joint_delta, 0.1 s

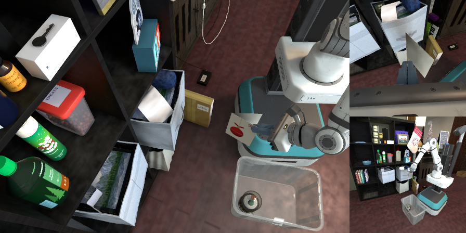R joints 21 26 124 119 -62 -32, 366 -301 720, -41 -67 -62, -84 54 -2, 0. Torso joints 248. Camera 736 -510 1438, -49 -7 -87, -6 100 -5

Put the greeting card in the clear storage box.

R453551514501521570500
